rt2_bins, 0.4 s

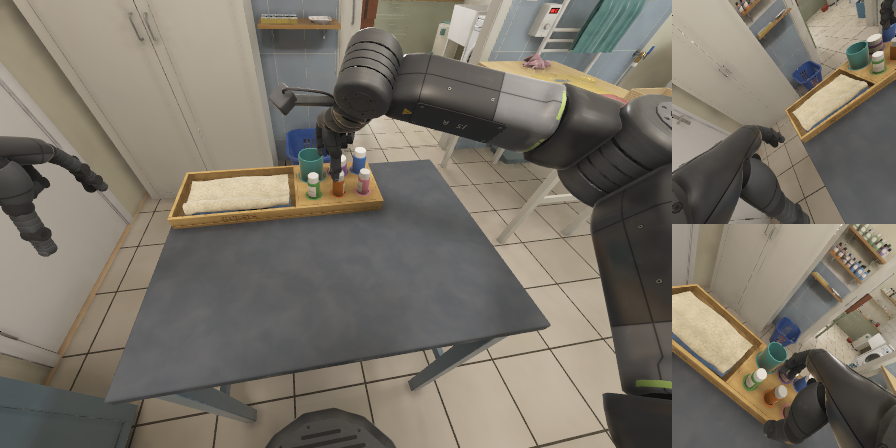R 596 -74 163, 6 0 -100, 99 12 6, 69, tips 15 5 124, 24 89 126, 6 89 125, -10 40 65, -21 39 59. L 456 300 202, 0 0 -100, -100 0 0, 96, tips 15 12 123, 23 -105 124, 6 -106 126, -10 -40 66, -21 -39 60. Base. Head -9 37. Camera 170 -12 448, 66 -12 -74, -15 -99 3

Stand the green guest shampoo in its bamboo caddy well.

0 78 86 145 129 133 114 0 128 119 127 128 135 127 128 137 128 128 128 128 128 128 128 128 128 128 128 128 128 0 128 128 128 128 128 128 128 128 128 128 128 128 128 128 128 128 128 128 128 128
